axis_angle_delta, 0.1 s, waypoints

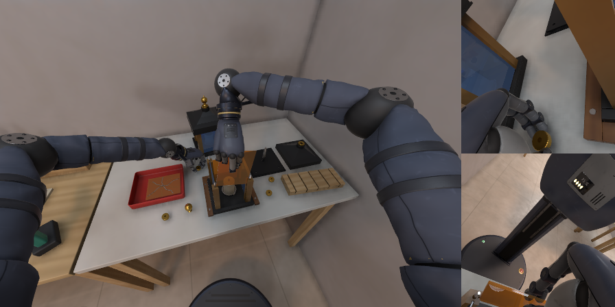R 427 -13 243, 0 2 -100, -100 -5 0, 5, tips 15 26 126, 22 43 123, 6 49 123, -9 43 51, -22 41 51. L 613 155 16, 0 1 -100, -77 63 0, 17, tips 15 -31 124, 24 -63 125, 6 -63 124, -10 -43 55, -22 -42 51. Base. Head 0 45. Camera 128 -3 591, 71 0 -70, 0 -100 0

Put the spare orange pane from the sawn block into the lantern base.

right position: 0.1 -0.1 -9.0; rotation: -0.84 0.53 -0.10 2.1; gripper: 0.0; thumb: 0.1 2.2 -0.5; index: 0.0 0.0 0.0; middle: 0.0 -0.2 -0.1; ring: -0.1 0.0 0.5; little: 0.1 0.0 0.1
left position: 0.2 0.1 -0.1; rotation: -0.74 0.16 0.66 0.8; gripper: 0.3; thumb: 0.0 -1.7 -0.6; index: -0.1 0.9 -0.3; middle: 0.0 0.8 -0.3; ring: 0.0 0.0 0.0; little: 0.1 0.1 0.1
base: 0.0 0.0 0.0
head: 0.4 0.6
